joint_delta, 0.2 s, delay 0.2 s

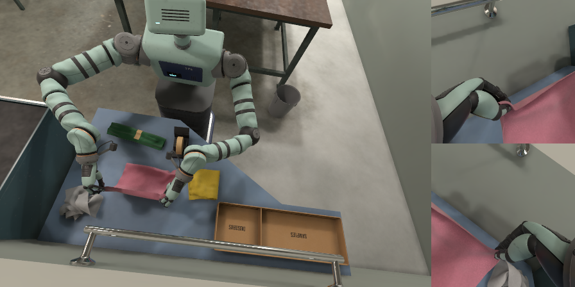R joints 87 67 -62 98 67 -59 82, 694 -188 128, 25 22 -94, 97 1 26, 0, tips 10 33 105, 16 39 104, 4 41 106. L joints 75 38 -39 92 56 -70 84, 694 33 122, 22 -47 -85, -97 1 -26, 0, tips 13 -38 102, 18 -48 105, 3 -46 104. Torso joints 120. Base. Camera 809 156 875, -44 5 -90, -12 99 11

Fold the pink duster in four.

R495490500484488512493500t504517494i501490496m500494497 L499493497484484514492500t500494498i499508497m500502499 B500500500
